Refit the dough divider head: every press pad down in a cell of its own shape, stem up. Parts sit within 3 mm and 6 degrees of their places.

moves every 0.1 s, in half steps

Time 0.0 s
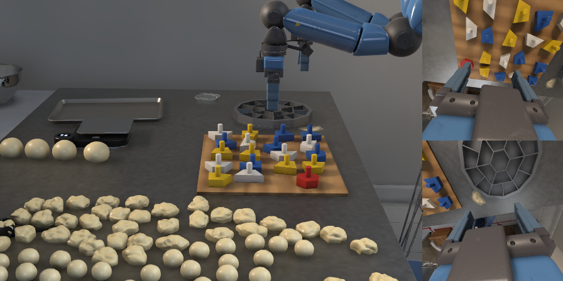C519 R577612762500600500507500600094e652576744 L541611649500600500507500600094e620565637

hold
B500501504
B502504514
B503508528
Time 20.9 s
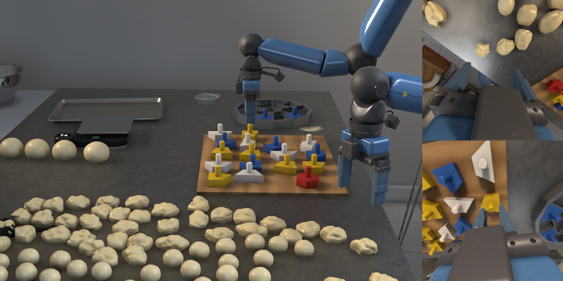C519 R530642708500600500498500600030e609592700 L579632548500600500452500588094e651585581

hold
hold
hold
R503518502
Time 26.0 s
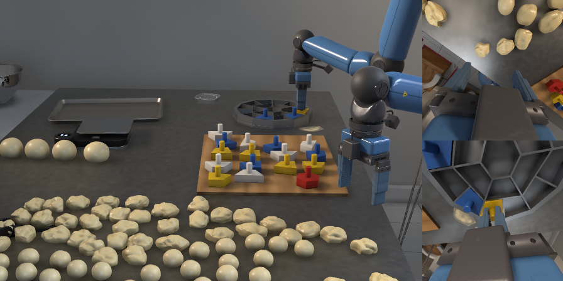C519 R577649766500600500503500600014e632598709 L579632549500600500452500588094e651585581

R500508500
R500504500
hold
hold
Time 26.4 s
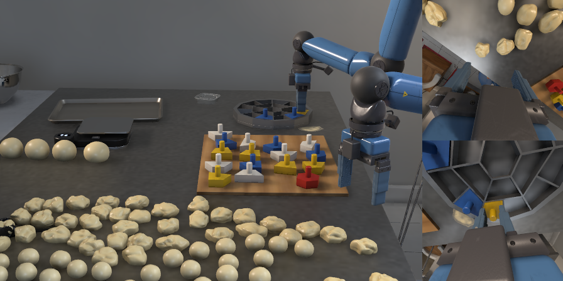C519 R577650766500600500504500600030e632598709 L579632549500600500452500588094e651585581

hold
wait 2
R502470501
R499442497
R486450476
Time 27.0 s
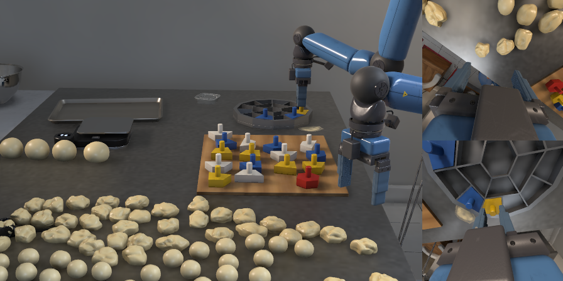C519 R577644766500600500504500600030e632597709 L579632549500600500452500588094e651585581

R472470452
R457488430
R446498417
R444502411
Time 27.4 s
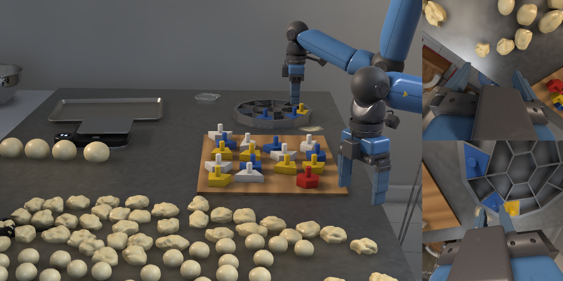C519 R568640752500600500504500600030e631598705 L579632549500600500452500588094e651585581

R445502410
R445502410
R444502411
R442502410
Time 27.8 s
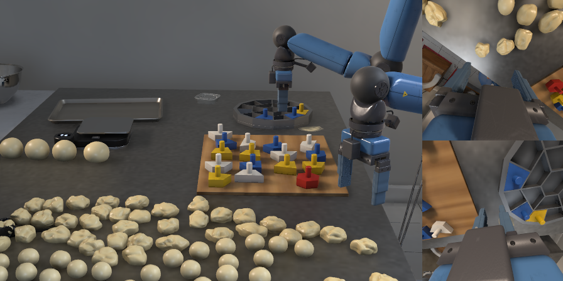C519 R556640732500600500504500600030e629598702 L579632549500600500452500588094e651585581

R442502410
R442502410
R442502410
R444502411
